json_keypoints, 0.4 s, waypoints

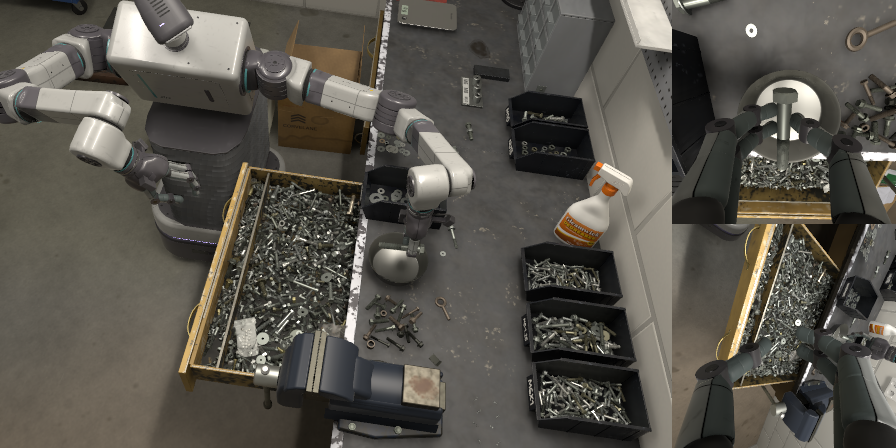R 629 146 344, -27 51 -82, -38 72 58, 27, tips 0 -23 145, 12 21 146, -12 21 146. L 588 672 208, 0 4 -100, 100 -1 0, 10, tips 0 14 145, 12 -14 146, -12 -13 147. Camera 1351 499 1297, -59 -1 -81, -12 99 8
{"right": {"points": [661.2, 85.4, 442.6, 638.1, 129.5, 330.9, 620.2, 163.4, 357.9], "thumb": [0.0, -22.8, 145.2], "index": [11.5, 20.9, 146.2], "middle": [-11.5, 21.5, 146.3]}, "left": {"points": [588.4, 666.5, 328.3, 603.4, 671.6, 208.4, 573.3, 671.9, 208.4], "thumb": [0.0, 13.8, 145.1], "index": [11.5, -13.6, 145.9], "middle": [-11.5, -13.0, 146.6]}}

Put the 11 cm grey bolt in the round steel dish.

{"right": {"points": [658.7, 85.8, 443.9, 635.9, 130.0, 332.2, 617.9, 164.0, 359.2], "thumb": [0.0, -22.8, 145.0], "index": [11.5, 21.2, 146.3], "middle": [-11.5, 21.0, 146.3]}, "left": {"points": [591.5, 666.9, 278.3, 602.1, 672.2, 158.5, 582.1, 672.4, 158.4], "thumb": [0.0, -7.4, 134.9], "index": [11.5, 2.4, 139.1], "middle": [-11.5, 6.8, 137.6]}}
